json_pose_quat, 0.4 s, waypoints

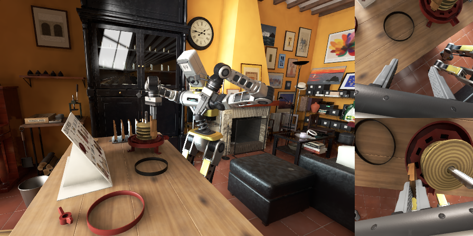R 477 36 234, 0 0 -100, 1 -100 0, 10. L 404 333 306, 20 -43 -88, -91 -42 0, 62. Base. Camera 998 864 425, -64 -74 -20, -76 65 2
{"right": {"position": [0.477, 0.036, 0.234], "rotation": [0.001, -1.000, -0.006, -0.001], "gripper": 0.010}, "left": {"position": [0.404, 0.333, 0.306], "rotation": [0.132, 0.819, -0.521, 0.203], "gripper": 0.062}, "base": [0.000, 0.000, 0.000]}

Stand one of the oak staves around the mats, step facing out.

{"right": {"position": [0.477, 0.023, 0.222], "rotation": [-0.002, -1.000, 0.011, 0.002], "gripper": 0.000}, "left": {"position": [0.404, 0.332, 0.306]}}
